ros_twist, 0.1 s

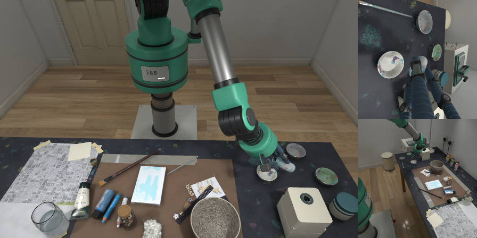R 694 499 100, -12 63 -77, -62 55 55, 33. Camera 1183 185 750, -73 -5 -68, -4 100 -2

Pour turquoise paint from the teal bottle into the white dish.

twist: {linear: {x: 0.000, y: 0.000, z: 0.000}, angular: {x: 0.00, y: 0.00, z: 0.00}}
gripper: {position: 0.019}
